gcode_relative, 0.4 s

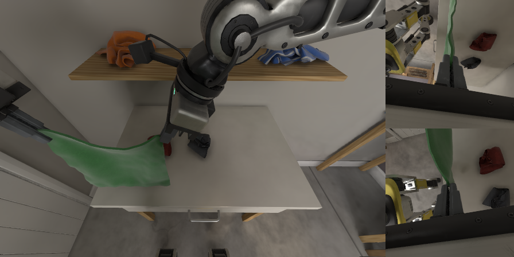R 296 55 1120, -1 47 -89, 100 3 0, 2. L 300 314 1115, -1 -38 -93, 100 -5 0, 3. Base. Head 0 49. Camera 118 0 1344, 66 0 -75, 0 -100 0

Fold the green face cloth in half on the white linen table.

T1 G91 G1 X-12.0 Y-5.9 Z-2.3 A0.0 B0.0 C0.0 S3.3
T2 G91 G1 X-12.4 Y-2.9 Z-6.6 A0.0 B0.0 C0.0 S0.0
